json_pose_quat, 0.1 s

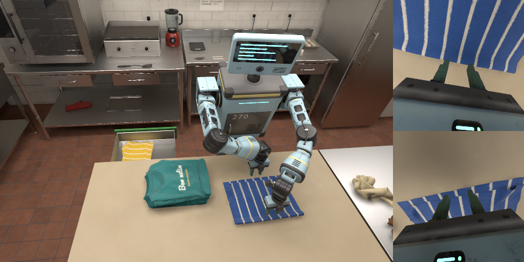R 320 26 870, 1 1 -100, -6 100 1, 43. L 583 28 887, 1 0 -100, -4 100 0, 43. Base. Camera 1169 -465 2004, -74 11 -67, 12 99 3
{"right": {"position": [0.320, 0.026, 0.870], "rotation": [0.005, -0.031, 0.999, 0.003], "gripper": 0.043}, "left": {"position": [0.583, 0.028, 0.887], "rotation": [0.003, -0.022, 1.000, 0.002], "gripper": 0.043}, "base": [0.000, 0.000, 0.000]}

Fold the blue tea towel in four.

{"right": {"position": [0.320, 0.025, 0.870]}, "left": {"position": [0.584, 0.030, 0.870], "rotation": [0.005, -0.022, 1.000, -0.002]}}
